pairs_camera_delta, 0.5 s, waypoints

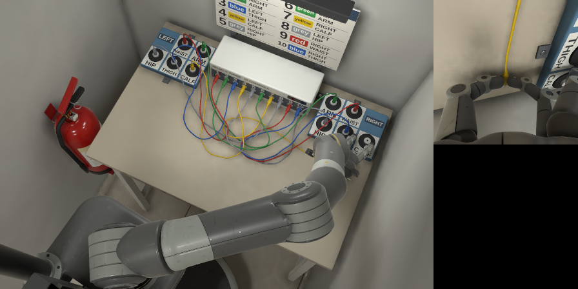R 404 99 1517, 36 30 88, 51 -86 8, 4, tips 0 -15 158, 30 124 157, 0 12 161, -30 122 160. Base. Camera 1470, -3 -36 -93

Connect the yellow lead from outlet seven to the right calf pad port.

position x=+0 y=-2 z=-6 grip=-4 thumb thumb_x=+0 thumb_y=+12 thumb_z=-8 index index_x=+0 index_y=-13 index_z=+10 middle middle_x=+0 middle_y=-19 middle_z=-12 ring ring_x=+0 ring_y=-13 ring_z=+10 | base forward=+0 left=+0 turn_left=+0.0
